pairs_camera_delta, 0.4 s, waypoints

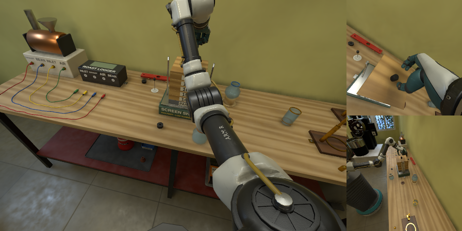R 89 -284 687, -4 69 73, 25 -70 67, 46, tips 15 16 124, 24 77 125, 6 77 125, -10 40 66, -21 39 60. Base. Head -42 40. Camera 602, 6 -72 -69

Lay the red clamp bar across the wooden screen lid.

position x=+1 y=+0 z=-1 grip=-1 thumb thumb_x=+0 thumb_y=+0 thumb_z=+0 index index_x=+0 index_y=+1 index_z=+0 middle middle_x=+0 middle_y=+1 middle_z=+0 ring ring_x=+0 ring_y=+0 ring_z=-1 little little_x=+0 little_y=+0 little_z=+0 | base forward=+5 left=+1 turn_left=+0.0
